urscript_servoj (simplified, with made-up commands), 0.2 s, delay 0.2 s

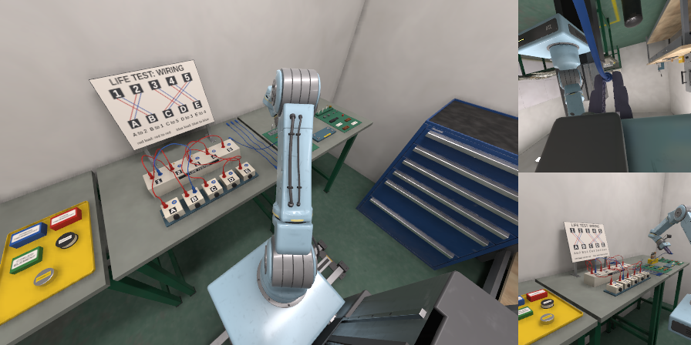R joints 39 38 5 85 -69 130 -67, 378 -308 1053, -75 12 -65, -16 -99 0, 11. Torso joints 512. Base. Camera 1 137 1498, 54 -40 -74, -60 -80 0
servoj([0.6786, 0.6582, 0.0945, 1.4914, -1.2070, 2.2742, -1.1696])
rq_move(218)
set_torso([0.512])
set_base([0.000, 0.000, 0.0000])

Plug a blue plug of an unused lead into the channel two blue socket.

servoj([0.4971, 0.7620, 0.0475, 1.1864, -1.3204, 2.5557, -1.3039])
rq_move(255)
set_base([0.000, 0.000, 0.0001])
